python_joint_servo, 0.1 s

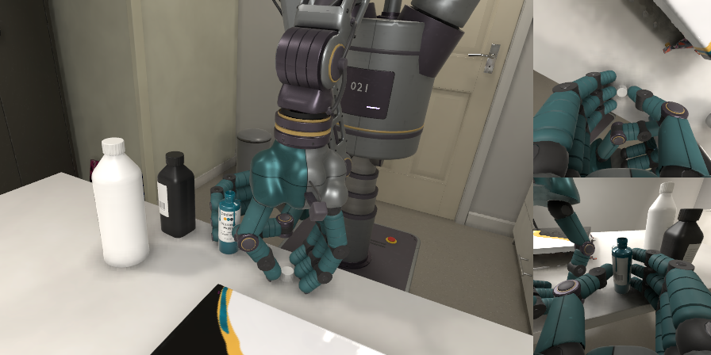R joints -7 99 -4 94 24 -101 79, 783 -82 815, 96 -26 -7, -26 -97 1, 32, tips 0 -31 231, 37 28 234, 0 29 234, -37 30 234. L joints -18 79 -25 67 7 39 133, 811 51 789, 1 0 -100, 60 -80 1, 23, tips 0 26 231, 37 -24 234, 0 -25 234, -37 -25 234. Torso joints 219. Camera 1301 235 1199, -82 -39 -42, -46 89 6
right.servo_j([-0.122, 1.727, -0.073, 1.632, 0.411, -1.768, 1.376])
right.gripper.move(0.032)
right.move_thumb(0.000, -0.031, 0.231)
right.move_index(0.037, 0.028, 0.234)
right.move_middle(0.000, 0.029, 0.234)
right.move_ring(-0.037, 0.030, 0.234)
left.servo_j([-0.313, 1.384, -0.429, 1.163, 0.125, 0.680, 2.320])
left.gripper.move(0.023)
left.move_thumb(0.000, 0.026, 0.231)
left.move_index(0.037, -0.024, 0.234)
left.move_middle(0.000, -0.025, 0.234)
left.move_ring(-0.037, -0.025, 0.234)
torso.move(0.219)

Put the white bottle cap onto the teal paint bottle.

right.gripper.move(0.018)
right.move_thumb(0.000, -0.019, 0.227)
right.move_index(0.037, 0.022, 0.232)
right.move_middle(0.000, 0.021, 0.233)
right.move_ring(-0.037, 0.021, 0.233)
left.servo_j([-0.313, 1.384, -0.429, 1.165, 0.125, 0.677, 2.321])
left.gripper.move(0.004)
left.move_thumb(0.000, 0.017, 0.228)
left.move_index(0.037, -0.020, 0.233)
left.move_middle(0.000, -0.019, 0.233)
left.move_ring(-0.037, -0.020, 0.232)
